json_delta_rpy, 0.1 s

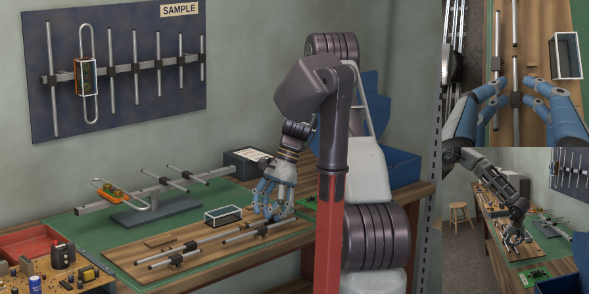R 828 -222 53, 0 42 -91, 100 -1 -1, 24, tips 18 -20 147, 18 20 146, -18 20 146, -18 -21 146. Base. Camera -452 968 806, 74 -60 -31, -63 -78 0

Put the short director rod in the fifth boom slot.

{"arm": {"grip": 0.20}}
